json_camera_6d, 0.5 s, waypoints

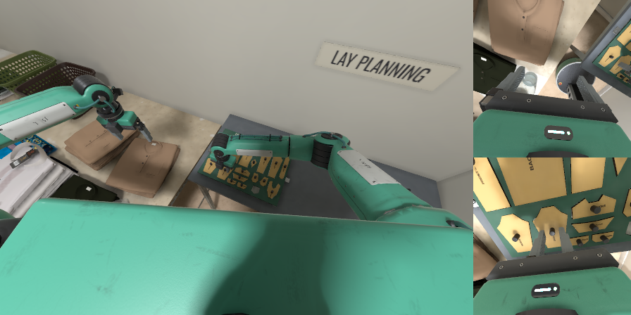R -61 56 794, 0 51 86, 91 36 -21, 28. L -405 -80 627, 0 52 86, 100 6 -4, 110. Base. Camera 746, 0 -52 -86
{"right": {"position": [-0.061, 0.056, 0.794], "rotation": [0.422, -0.779, 0.465, 0.907, 0.363, -0.215], "gripper": 0.028}, "left": {"position": [-0.405, -0.080, 0.627], "rotation": [0.070, -0.854, 0.516, 0.998, 0.060, -0.036], "gripper": 0.110}, "base": [0.000, 0.000, 0.000]}

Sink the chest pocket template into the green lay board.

{"right": {"position": [-0.001, 0.055, 0.771], "rotation": [0.414, -0.782, 0.466, 0.910, 0.357, -0.210], "gripper": 0.028}, "left": {"position": [-0.405, -0.080, 0.627], "rotation": [0.070, -0.854, 0.515, 0.998, 0.061, -0.034], "gripper": 0.110}, "base": [0.000, 0.000, 0.000]}
